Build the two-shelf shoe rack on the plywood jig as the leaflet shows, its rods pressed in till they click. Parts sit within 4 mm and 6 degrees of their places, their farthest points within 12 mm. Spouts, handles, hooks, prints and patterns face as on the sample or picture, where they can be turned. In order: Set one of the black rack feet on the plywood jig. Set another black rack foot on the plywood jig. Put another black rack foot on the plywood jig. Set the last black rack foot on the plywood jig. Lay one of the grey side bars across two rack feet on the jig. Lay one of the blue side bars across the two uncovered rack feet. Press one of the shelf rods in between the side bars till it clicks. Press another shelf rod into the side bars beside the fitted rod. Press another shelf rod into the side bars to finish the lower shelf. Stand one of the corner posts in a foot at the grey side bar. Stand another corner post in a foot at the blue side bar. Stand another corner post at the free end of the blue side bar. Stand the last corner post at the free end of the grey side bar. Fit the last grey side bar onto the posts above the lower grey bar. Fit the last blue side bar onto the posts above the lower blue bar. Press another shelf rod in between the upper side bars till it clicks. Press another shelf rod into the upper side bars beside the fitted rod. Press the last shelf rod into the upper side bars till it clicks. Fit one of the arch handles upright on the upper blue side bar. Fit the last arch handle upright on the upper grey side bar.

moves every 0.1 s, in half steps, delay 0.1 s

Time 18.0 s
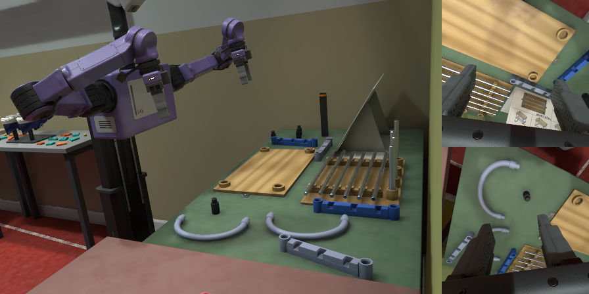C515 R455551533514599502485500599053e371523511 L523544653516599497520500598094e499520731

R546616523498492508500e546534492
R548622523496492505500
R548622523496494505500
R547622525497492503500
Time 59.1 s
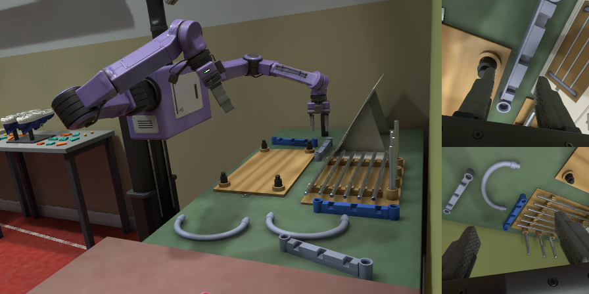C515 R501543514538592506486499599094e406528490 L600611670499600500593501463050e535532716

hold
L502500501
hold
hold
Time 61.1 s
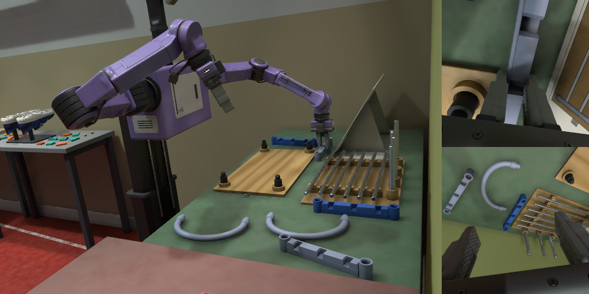C515 R501543514538592506486499599094e406528490 L602631671501600500589500455023e539538711

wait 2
L501472496500496500500
L499444489500490500500
L489416466500482500500
L477404442498474499500
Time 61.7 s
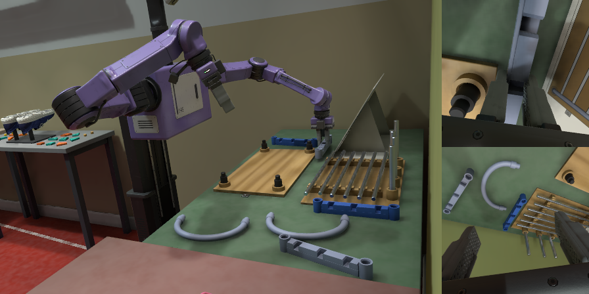C515 R501543514538592506486499599094e406528490 L602626670501600500591499457022e538536712

L461406415498470499500e497472503
L448418401498466499500e501472496
L434434393498460499500e508476488
L424446392498456499500e512474480
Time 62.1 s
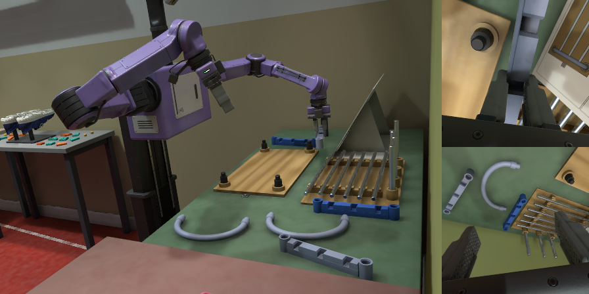C515 R501543514538592506486499599094e406528490 L595611656502600499597498474022e537531713

L416458396498454499500e512474478
L412466403500452500500e513474477
L408476411500450500500e517480469
L407484416500450500500
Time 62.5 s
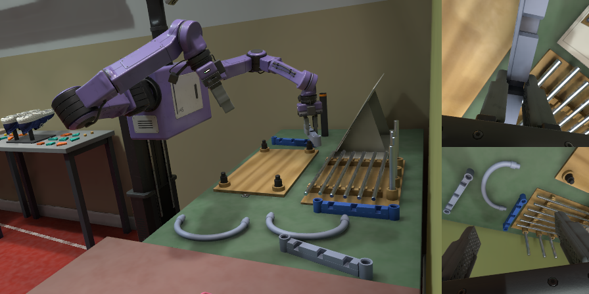C515 R501543514538592506486499599094e406528490 L579603637503600500600497505022e540526708

L406490420500450500500
L405494422499450502500
L403496424499448502500
L401500423499448502500e523476440
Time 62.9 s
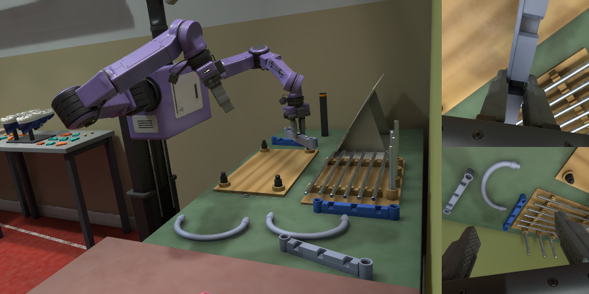C515 R501543514538592506486499599094e406528490 L566602625503600501595497530022e542523703

L396504424499450502500
L395508422498450501500
L391512420498450501500
L388516417498450501500e516476397
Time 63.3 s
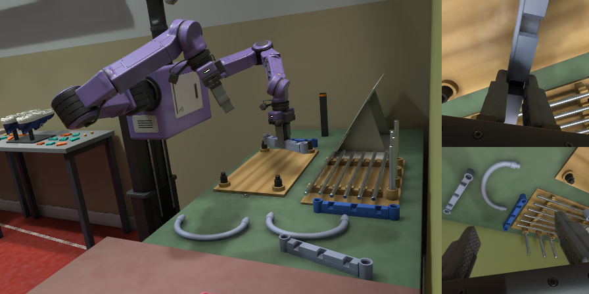C515 R501543514538592506486499599094e406527490 L546603611502600501581497559022e547516688

L386518415499450502500e512482387
L385520413499452504500e505488377
L387524411497454503500e497492373
L391526412497458503500e489496373
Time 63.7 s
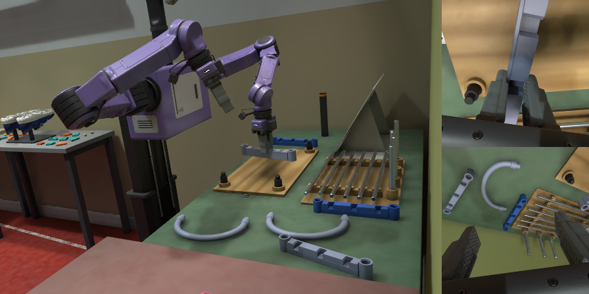C515 R501543514538592506486499599094e406528490 L530606598501600502563498577022e548514673

L405524422497464503500e483500388
L424520436498472501500e482504408
L453514458498482501500
hold
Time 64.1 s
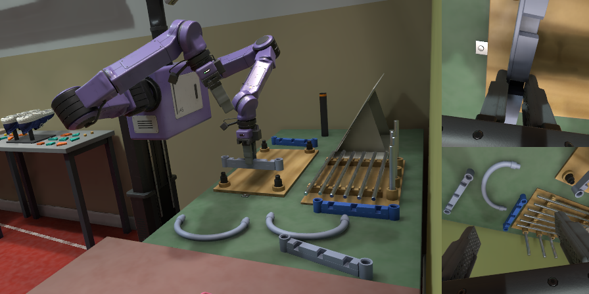C515 R501543514538592506486499599094e406528490 L514610586500600501547499588022e546513653

hold
hold
hold
hold
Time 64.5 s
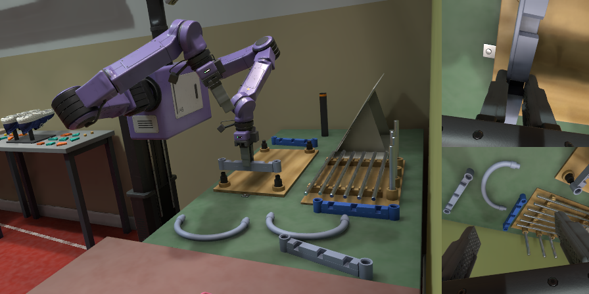C515 R501543514538592506486499599094e406528490 L513611584500600500545500589022e545514650

L498512499
L498526501
L497534503
L499534502
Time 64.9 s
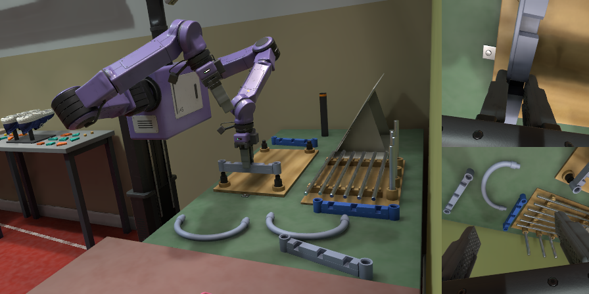C515 R501543514538592506486499599094e406528490 L513613584500600500545500589022e545515649

L499532502
L500530500e504522495
L499526502
L500520500499498502500
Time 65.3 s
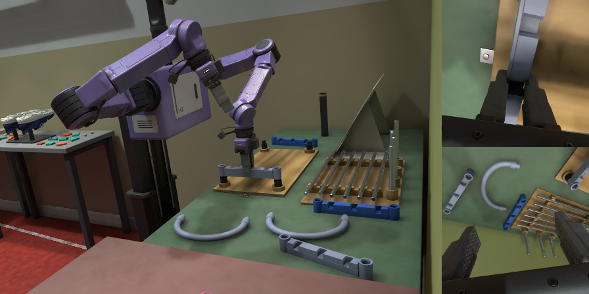C515 R501543514539592506486499599094e406528490 L512617584500600500545500589023e545517647

hold
hold
hold
L500504500
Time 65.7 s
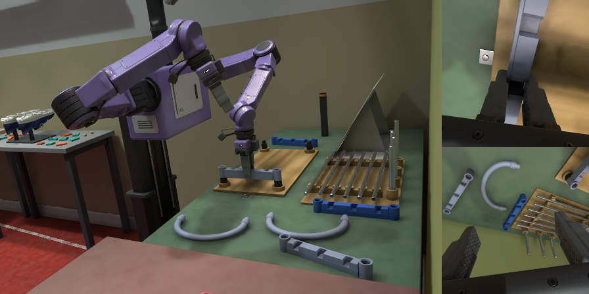C515 R501543514539592506486499599094e406528490 L512618584500600500545500590022e545519647

L500500500500500500517
hold
L500498500
hold
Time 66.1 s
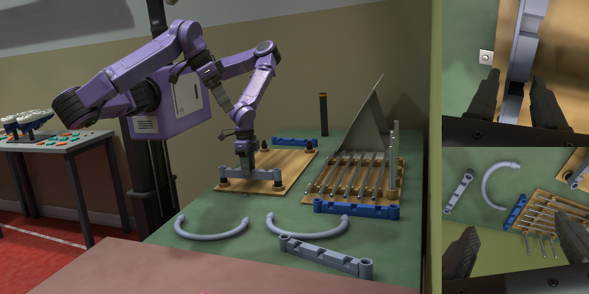C515 R501543514538592506486499599094e406528490 L512619584500600500545500589039e545519647

L500494500
L500472500
L503448503
L511444520e502466538
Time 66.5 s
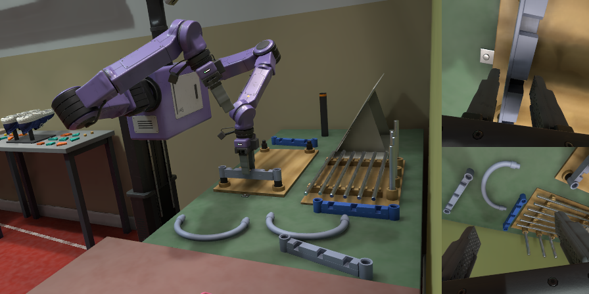C515 R501543514538592506486499599094e406528490 L512616584500600500545500590039e545518647

L522454541500502500511e509476558
L539470571501504502500e515484589
L556480598e515490618
L566486615501504502500e510496639
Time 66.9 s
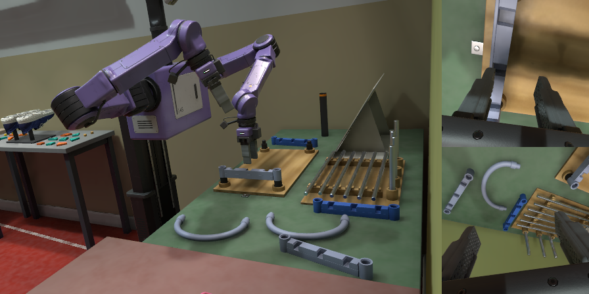C515 R501543514539592506486499599094e406528490 L517609592499600500546500589050e546513656

L568488624501504502500e500504653
L567492626e486508656
L567494628e472514656
L567496628502502501500e459526659
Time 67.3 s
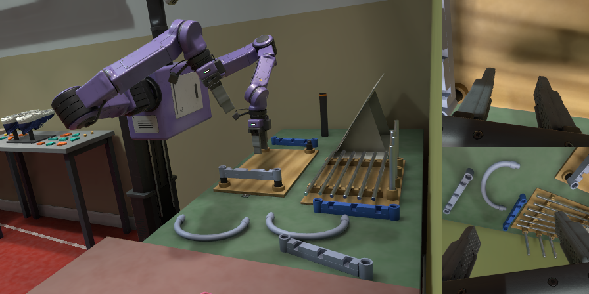C515 R501543514539592506486499599094e406528490 L530606615498600500547501588050e546513688

L566498630502504501500e444536653
L564500631e430548649
L564502631504504501500e421560638
L564506631
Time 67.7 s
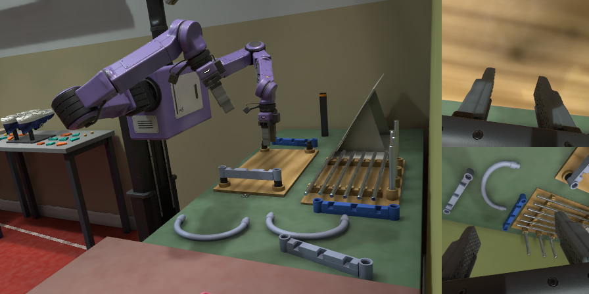C515 R501543514539592506486499599094e406528490 L540606633498600500549501587050e538518708

L563508633502502501500
L561510633502502501500
L559512632502504499500
L559514634
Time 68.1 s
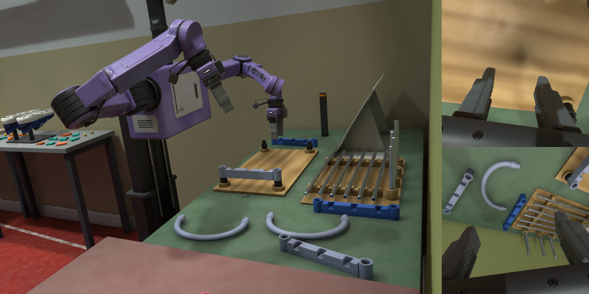C515 R501543514539592506486499599094e406527490 L551607658497600500550502586050e517535732

L559514634502504499500
L558516636
L556518636502502499500
L556518638502502499500e441546511
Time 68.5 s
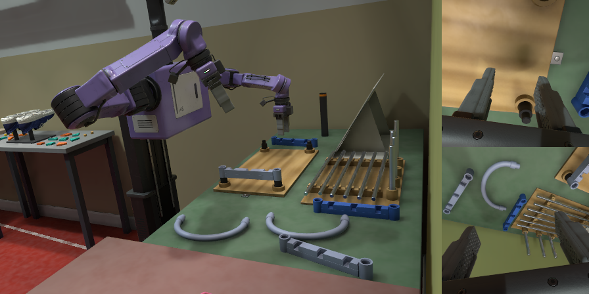C515 R501543514538592506486499599094e406527490 L560609677498600500552501585050e505545737

L556520638501504498500e453540506
L554520637501504498500e462536502
L553520633501504496500e475528499
L545516616501506496500e486518498
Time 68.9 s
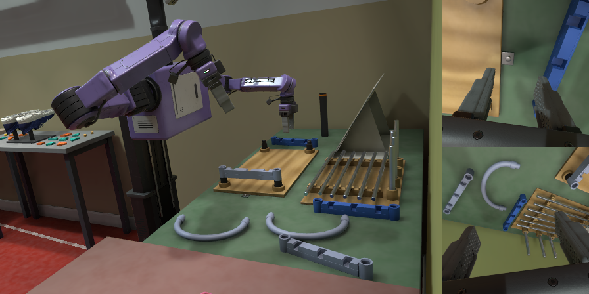C515 R501543514538592506486499599094e406528490 L570613702499600499554501584050e495554738

L536514595501508496500e494510498
L523508560e499506498
Le501504498
hold
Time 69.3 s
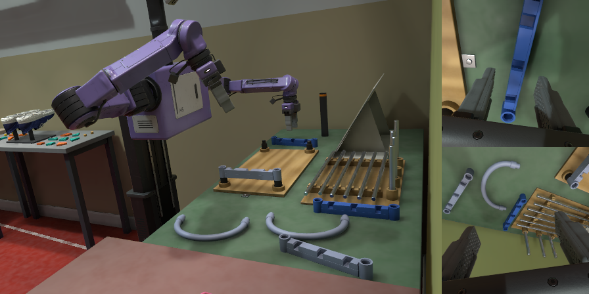C515 R501543514538592506486499599094e406528490 L574615714500600499557501582050e494555738

hold
hold
hold
L502522501502500501500
L504544499
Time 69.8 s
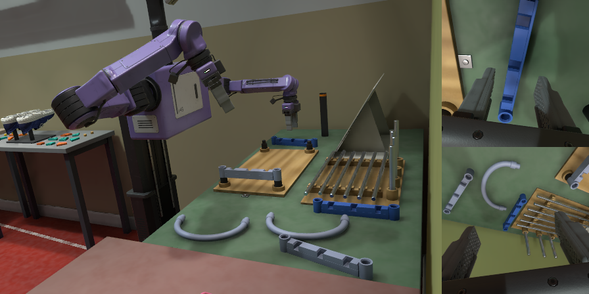C515 R501543514538592506486499599094e406528490 L575615714500600500557500582050e494556738

L504566499e512506495
L502576501e510510494
L500572500e508512494
L499560502e507508496
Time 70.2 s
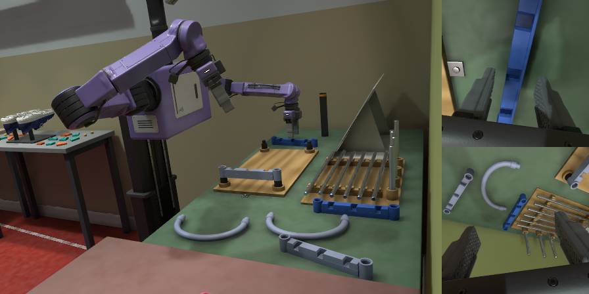C515 R501543514538592506486499599094e406528490 L575627714500600500557500582050e496556737

L500546500e507506496
L500534500
L500520500
hold
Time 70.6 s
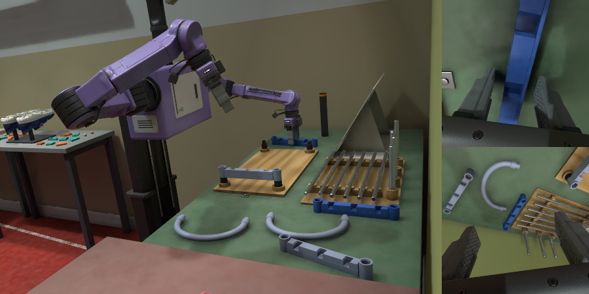C515 R501543514539592506486499599094e406528490 L575633714500600500557500582050e497557737

hold
hold
L500500500500500500460
L500500500500500500460
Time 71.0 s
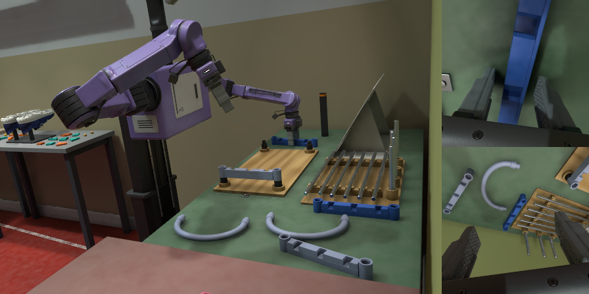C515 R501543514538592506486499599094e406528490 L575634714500600500557500582035e497557737

L500500500500500500465
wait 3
L498482493500498500500
L492462483500496500500
L481442464502494499500
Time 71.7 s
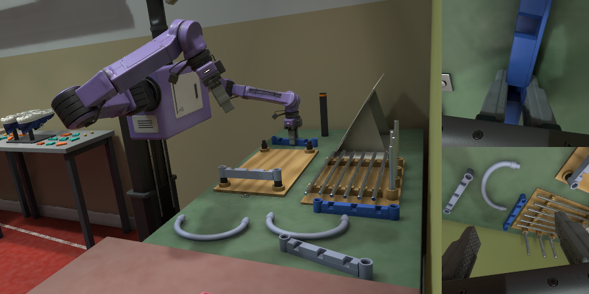C515 R501543514538592506486499599094e406528490 L575634714500600500557500582023e497557737

L470430444502492499500e481494507
L459424422502490499500e484494506
L455424407502488501500e495490505
L452438394499488502500
